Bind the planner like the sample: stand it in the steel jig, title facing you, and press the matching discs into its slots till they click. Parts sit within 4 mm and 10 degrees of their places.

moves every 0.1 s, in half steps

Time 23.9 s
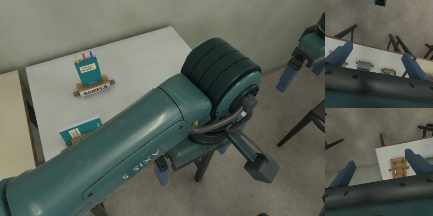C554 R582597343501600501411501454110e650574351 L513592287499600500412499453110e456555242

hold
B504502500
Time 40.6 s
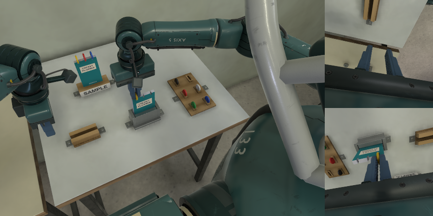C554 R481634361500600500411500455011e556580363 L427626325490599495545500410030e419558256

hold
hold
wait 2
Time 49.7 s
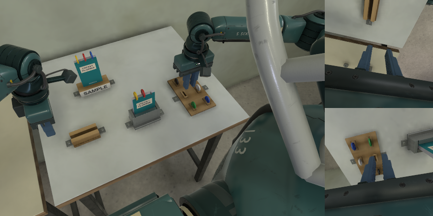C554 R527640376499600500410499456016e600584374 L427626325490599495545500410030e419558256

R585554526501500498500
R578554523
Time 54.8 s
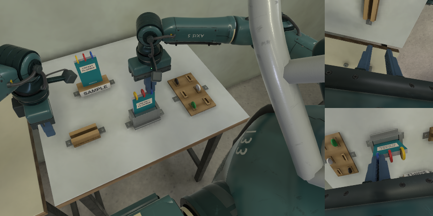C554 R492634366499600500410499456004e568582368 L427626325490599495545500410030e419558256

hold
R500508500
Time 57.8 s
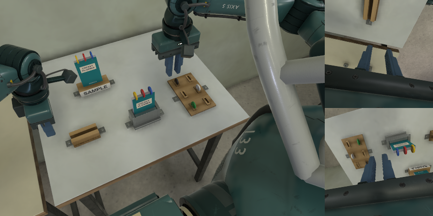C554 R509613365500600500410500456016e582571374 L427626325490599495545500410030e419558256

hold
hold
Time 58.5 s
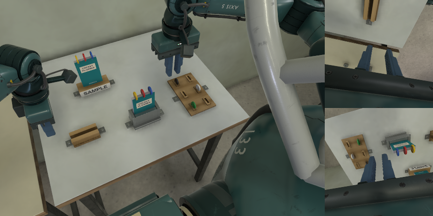C554 R509613365500600500410500456016e582571374 L427626325490599495545500410030e419558256

done
